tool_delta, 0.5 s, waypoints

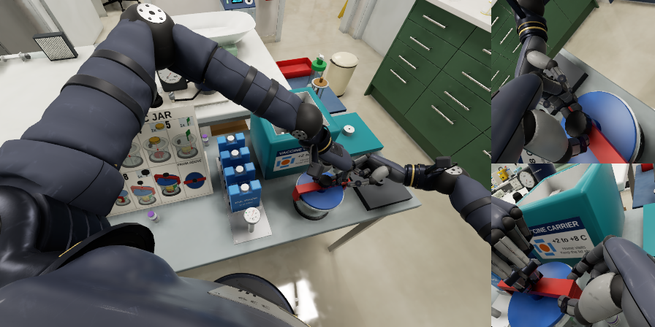R 295 519 310, -85 47 -24, -27 0 96, 11, tips 15 28 124, 15 62 126, 7 45 62, -10 43 56, -22 42 51. L 220 496 290, -1 100 0, -100 -1 7, 28, tips 16 -25 124, 23 -68 125, 6 -67 125, -10 -42 56, -22 -41 51. Base. Camera 653, 0 82 57, 100 0 0

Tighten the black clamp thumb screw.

R499500499500500500489t501509498i501491498m500500500r500500500l500500500 L499499500501499565485t499485496i499507498m500508497r500499499l500499500 B500500500
